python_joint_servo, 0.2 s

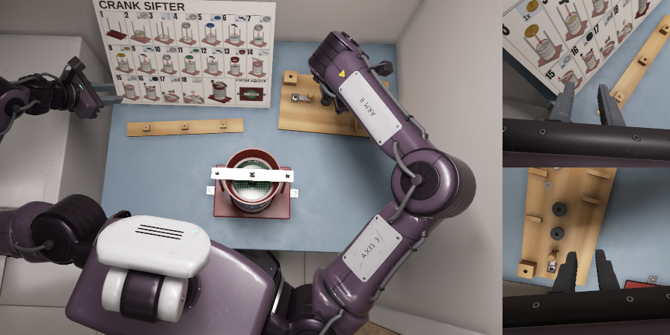R joints 126 17 -132 86 -68 31 28, 558 -155 159, 5 -10 -99, -83 -55 1, 23. L joints 125 118 -115 126 -69 7 -113, 401 377 126, 52 -36 -78, -57 -82 0, 29. Torso joints 720. Base. Camera 115 -102 1109, 22 9 -97, 35 -94 0
right.servo_j([2.196, 0.304, -2.296, 1.496, -1.183, 0.533, 0.493])
right.gripper.move(0.023)
left.servo_j([2.186, 2.058, -2.012, 2.195, -1.197, 0.115, -1.967])
left.gripper.move(0.029)
torso.move(0.720)
base.move(0.000, 0.000, 0.000)

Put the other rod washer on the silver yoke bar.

right.servo_j([2.058, 0.282, -2.300, 1.291, -1.178, 0.477, 0.316])
left.servo_j([2.186, 2.059, -2.010, 2.195, -1.198, 0.116, -1.967])
